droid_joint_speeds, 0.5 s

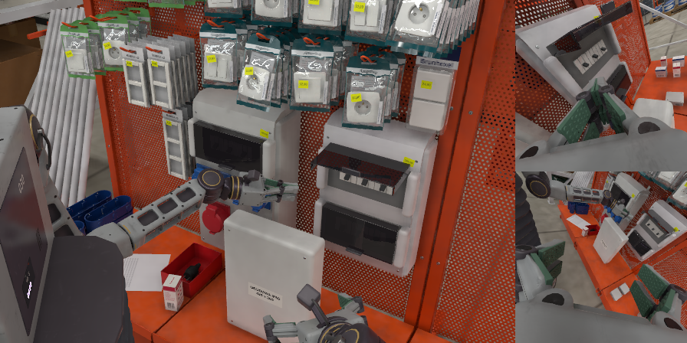R joints 25 33 -17 111 -87 86 -57, 511 -91 941, -2 85 -52, 99 9 10, 112. L joints 5 10 33 87 69 -39 103, 659 549 764, 98 -3 -19, -6 -98 -20, 0. Torso joints 263. Camera 308 -676 1565, 18 85 -50, 98 -20 0

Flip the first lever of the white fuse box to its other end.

[0.00, 0.00, 0.00, 0.00, 0.00, 0.00, 0.00, 0.00, 0.55, -0.22, 0.11, -0.71, 0.65, 0.47, -1.15, 1.00, 0.000]
